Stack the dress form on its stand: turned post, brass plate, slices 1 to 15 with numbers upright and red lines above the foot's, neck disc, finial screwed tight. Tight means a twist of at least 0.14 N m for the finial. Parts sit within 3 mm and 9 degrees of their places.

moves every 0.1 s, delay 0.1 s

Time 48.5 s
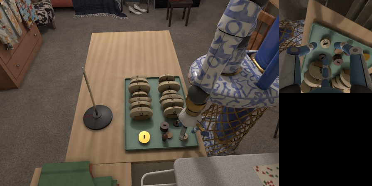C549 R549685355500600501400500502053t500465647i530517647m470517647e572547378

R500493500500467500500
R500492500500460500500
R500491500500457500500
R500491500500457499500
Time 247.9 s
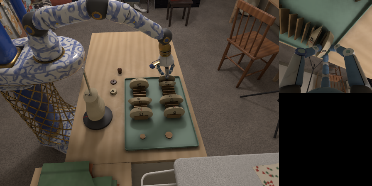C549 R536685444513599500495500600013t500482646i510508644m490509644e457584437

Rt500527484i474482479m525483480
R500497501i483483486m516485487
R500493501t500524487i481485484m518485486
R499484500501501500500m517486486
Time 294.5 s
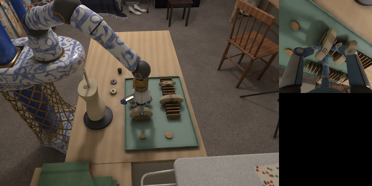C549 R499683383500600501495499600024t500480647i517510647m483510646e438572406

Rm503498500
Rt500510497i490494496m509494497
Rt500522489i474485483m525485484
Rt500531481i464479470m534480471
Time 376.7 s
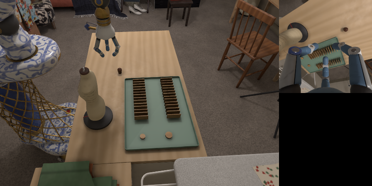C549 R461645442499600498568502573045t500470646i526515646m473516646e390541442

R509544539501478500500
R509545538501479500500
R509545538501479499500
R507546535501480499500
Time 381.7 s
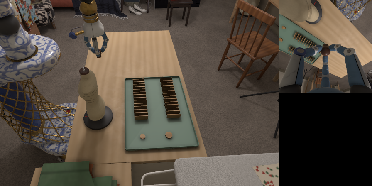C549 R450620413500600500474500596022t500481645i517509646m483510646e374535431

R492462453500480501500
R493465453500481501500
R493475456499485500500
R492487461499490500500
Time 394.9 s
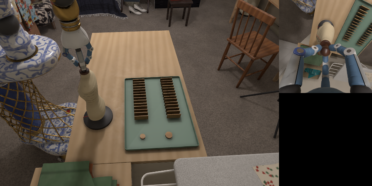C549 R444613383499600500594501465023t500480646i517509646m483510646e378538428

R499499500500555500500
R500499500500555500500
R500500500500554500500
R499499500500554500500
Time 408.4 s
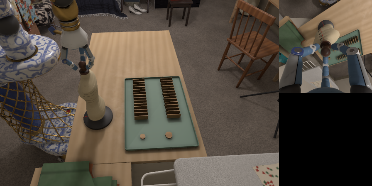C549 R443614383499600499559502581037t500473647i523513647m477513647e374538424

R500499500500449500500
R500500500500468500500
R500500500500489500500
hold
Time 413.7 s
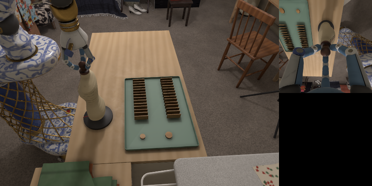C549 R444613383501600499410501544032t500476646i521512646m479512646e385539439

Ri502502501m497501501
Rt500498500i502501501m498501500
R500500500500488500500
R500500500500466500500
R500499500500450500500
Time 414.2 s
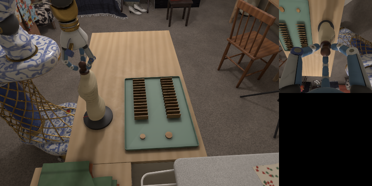C549 R444614383501600499405501531037t500473646i523513646m477513646e385539438

R500499500500445500500
R500500500500445500500
R500500500500445500500
R500500501500445500500
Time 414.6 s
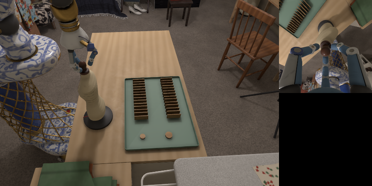C549 R444614383500600500413500451037t500473646i523513647m477514646e383538435

R500500501500445500500
R500500500500445500500
R500499500500445500500
R500499500500445500500
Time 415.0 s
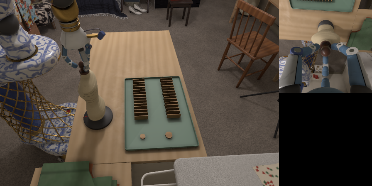C549 R444614383500600500478500403037t500473646i523513647m477514646e381538432

R499500500500444500500
R499500500500444501500
R500500500500445501500
R500500500500445500500
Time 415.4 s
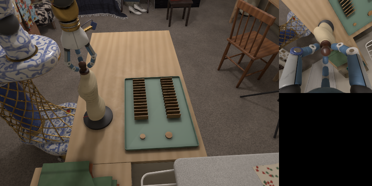C549 R444613383498600500566501425037t500473646i523513647m477514646e379538430

R500500500500445500500
R500500500500445500500
R500500500500445501500
R500500500500445501500e494501491
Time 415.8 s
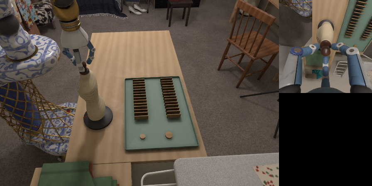C549 R444614383499600499600501499037t500473646i523513647m477514646e377538428

R500500500500445500500
R499500500500445500500
R500500500500445500500
R500499500500445500500
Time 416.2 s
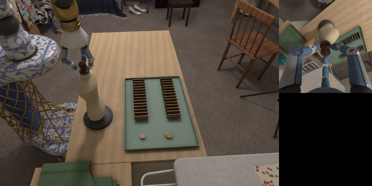C549 R444614383499600498575502566037t500473646i523513647m477514646e375538424

R500499500500445500500
R500500500500457500500
R500500500500479500500
hold
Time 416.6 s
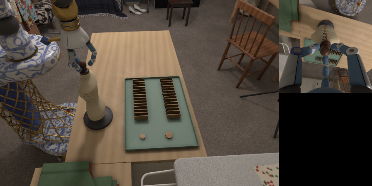C549 R444614383500600499516501599037t500473646i523513647m477514646e373538422

hold
hold
Rt500505500i495498500m504497500
Rt500510500i490495500m509495500
Rt500511500i490494500m510494500
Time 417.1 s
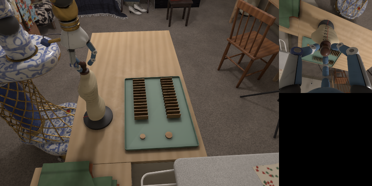C549 R444614383500600499515501599029t500478646i519511647m480512647e373538422

Rt500506500i498499500m505497500
Rt500502498i496498497m503498497
Rt500505496i492495494m507496495
Rt500506496i491494495m508495495
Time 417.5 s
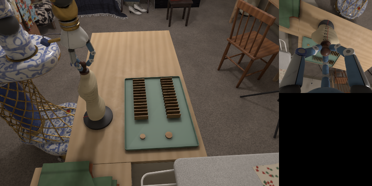C549 R444614383500600499515501599024t500480646i517510646m483510646e373538422

Rt500504498i494496497m505497497
hold
R500499500500502500500t500505498
R500499500500506500500m506497497
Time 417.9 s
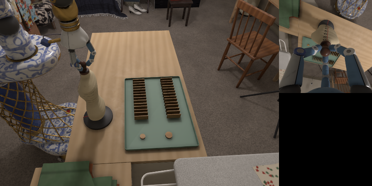C549 R444614383500600499516501599023t500480646i517509646m483510646e373538422

R500499500500510500500m506496497
R500499500500521500500i493497497
R500499500500538500500
R500499500500548500500t500506497i492496496m506495497
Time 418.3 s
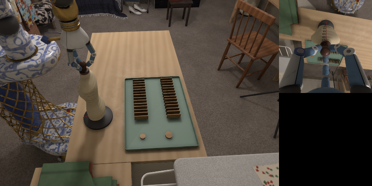C549 R444614383499600499548502587023t500480646i517509646m483510646e374538424

R500499500500551500500t500507497i491495495m508494496
R500499500500552500500
R500499500500552500500
R500499500500552500500
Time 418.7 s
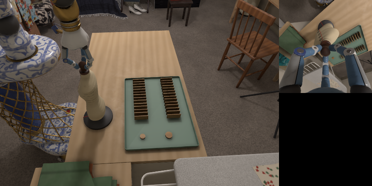C549 R444614383499600499596502528023t500480646i517509646m483510646e376538426

R500499500500552500500
R500499500500552500500
R500499500500552500500
R500499500500552500500
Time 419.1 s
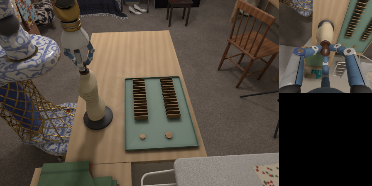C549 R444614383498600500582502443023t500480646i517509646m483510646e379538429

R500499500500553500500
R500499500500553500500
R500499500500552499500
R500499500499551500500e500499504
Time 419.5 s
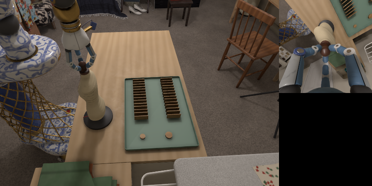C549 R444614383499600501526501403023t500480646i516509646m483510646e381538431

R499499500499551500500
R500499500500552500500
R500499501500552500500i491496496m507494496
R500499501500552500500
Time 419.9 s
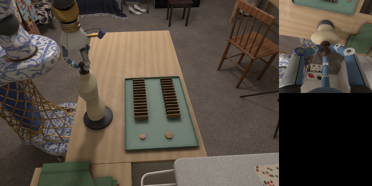C549 R444614383499600501442500418023t500480646i516509646m483510646e382538433

R500499501500552499500
R500499500500540500500
R500499501500519500500
hold
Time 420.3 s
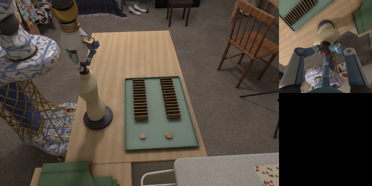C549 R444614383500600501412501453023t500481646i517509646m483511646e383538435

Ri490497495m506491496
hold
Rt500512494i482494491m513487492
Rt500518491i475489485m521483486
R500500500500504500500t500518490i474489484m521483485
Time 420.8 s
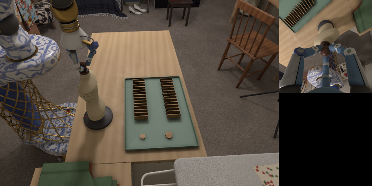C549 R444614383500600501412501453022t500481645i517509646m484511645e383538435

R500501500500512500500
R500502500500517500500i475489485
R500501500500519500500
R500501500500515500500m520482486
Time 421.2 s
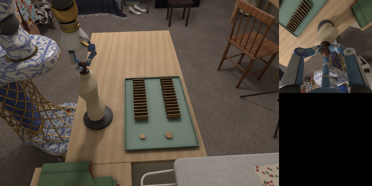C549 R444614383501600500403501476021t500482645i517508645m485511645e383538436

hold
hold
Ri473491485m519481486
hold
R500501500500504500500
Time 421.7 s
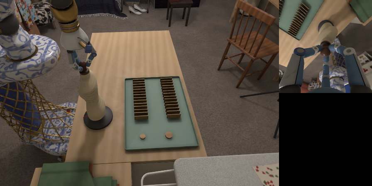C549 R444614383501600500402501479021t500481645i517508645m485511645e384538436

R500501500500510500500
R500501500500514500500
R500501500500515500500m518480486
R500501500500512500500
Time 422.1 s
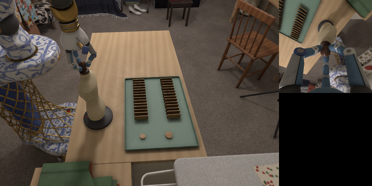C549 R444614383501600500400501498021t500481645i517508645m485511645e384538437

hold
R500501500500502501500t501518491i472492484
hold
Rt501518491i472493484m517479486
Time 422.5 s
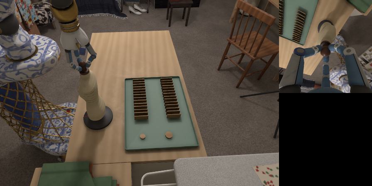C549 R444614383500600500400500501021t500481645i517508645m485511645e384539438

R500501500500502500500
R500501500500503500500
R500501500500504500500
R500501500500504500500t501518491i471494484m516478486
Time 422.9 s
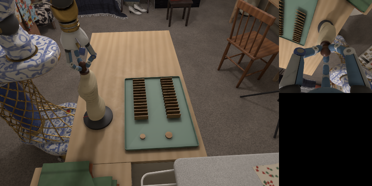C549 R444614383501600500400501503021t500481645i517507645m485511645e384539438

R500501500500504500500
hold
hold
R500501500500504500500t501518491i471496484m516477486
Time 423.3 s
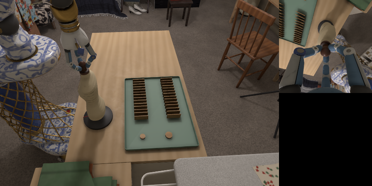C549 R444614383501600500400501507021t500481645i517507645m484509645e384538438

R500501500500507500500
R500501500500509500500
R500501500500509500500
hold
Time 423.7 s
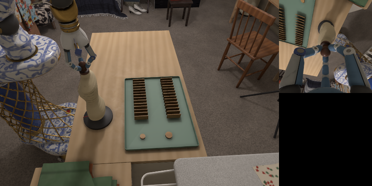C549 R444614383501600500402501517021t500481645i517507645m484510645e385539438

Rt501518491i470497484
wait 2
Rt501509496i485496493m510490494
Rt500500499i500499500m501500500
Rt500499500i501501500m499500500
Rt500499500i501502500m499500500
Rt500498500i501502500m498500500
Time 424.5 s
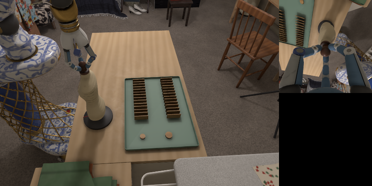C549 R444614383501600500402501518025t500480645i519507646m483511646e385539438

Rt500497500i501502500m498501500
Rt500490500i508507500m491504500
Rt500489501i509508501m489505501
hold
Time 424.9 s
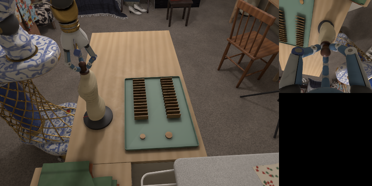C549 R444614383501600500402501518036t500473645i523511646m478513646e385539438

hold
hold
Rt500499500i501501500m499501500
R500497500
R500493500
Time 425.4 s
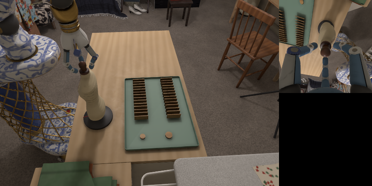C549 R444614383501600500402501518051t500467646i529516647m471517646e385539438

R499487501t500499501
R496480502
R489478506
R479482513
